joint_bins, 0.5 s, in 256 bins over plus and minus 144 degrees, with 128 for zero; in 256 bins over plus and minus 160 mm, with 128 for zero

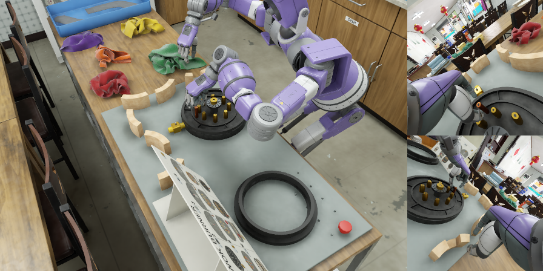R joints 127 67 -71 122 93 -70 12, 483 -174 145, 0 0 -100, 71 70 0, 15, tips 15 26 124, 15 68 125, 7 43 74, -10 40 66. L joints 122 39 -74 126 53 -102 86, 517 87 110, 6 0 -100, -99 -14 -6, 20, tips 15 -23 125, 15 -71 126, 6 -44 74, -10 -40 66. Torso joints 258. Base. Camera 679 1052 967, -13 -68 -73, -97 23 -4

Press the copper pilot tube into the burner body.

128 128 128 128 128 128 128 40 128 128 128 128 128 128 128 128 128 128 128 128 126 137 129 135 123 144 118 52 128 128 128 128 128 128 128 128 128 128 128 128 129 128 128 128
